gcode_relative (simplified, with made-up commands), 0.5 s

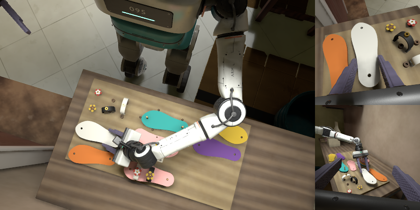R 327 -373 337, 52 84 -17, 84 -54 -10, 128. L 519 -37 60, -6 -66 -75, -100 9 0, 52. Base. Camera 491 167 1072, -15 -5 -99, -29 96 -1

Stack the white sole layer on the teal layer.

T2 G91 G1 X-28.5 Y104.1 Z29.9 A0.1 B0.0 C1.8 S42.3
